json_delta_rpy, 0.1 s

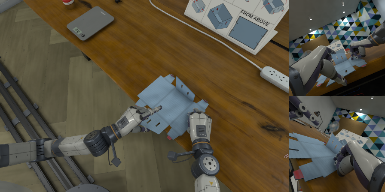R 694 -80 8, 41 54 -74, 61 44 66, 0, tips 21 44 80, 17 51 125, 6 43 74, -10 40 66, -22 39 60. L 573 1 47, 77 -29 -57, -60 0 -80, 73, tips 15 14 123, 15 -104 124, 6 -44 74, -10 -40 66, -21 -39 60. Camera 394 -230 758, 28 40 -87, 72 -69 -9

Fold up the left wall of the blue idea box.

{"right": {"position": {"x": 0.0, "y": -0.1, "z": 0.0}}, "left": {"position": {"x": 5.0, "y": -0.1, "z": 10.3}, "rotation": {"roll": 0.0, "pitch": 0.3, "yaw": 0.0}, "grip": 0.75}}
